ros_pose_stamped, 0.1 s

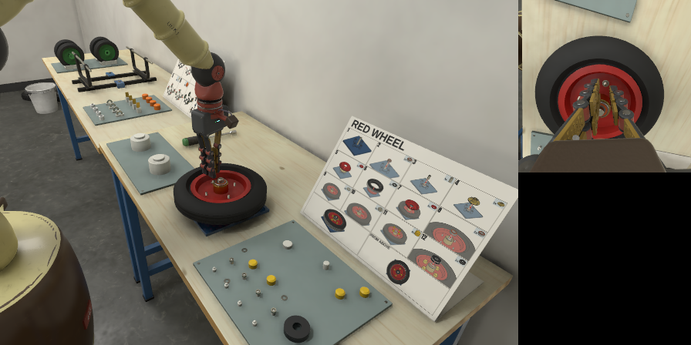R 512 303 97, 0 0 -100, 77 64 0, 16. Base. Camera 461 -579 612, 18 84 -52, 98 -19 3
pose: {position: {x: 0.5116, y: 0.3026, z: 0.0975}, orientation: {x: -0.423, y: -0.906, z: -0.001, w: 0.002}}
gripper: {position: 0.0157}
base: {forward: 0.0000, left: 0.0000, turn_left: 0.000}

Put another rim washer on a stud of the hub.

pose: {position: {x: 0.5104, y: 0.2807, z: 0.1241}, orientation: {x: -0.446, y: -0.895, z: -0.001, w: 0.002}}
gripper: {position: 0.0356}
base: {forward: -0.0001, left: 0.0001, turn_left: 0.000}
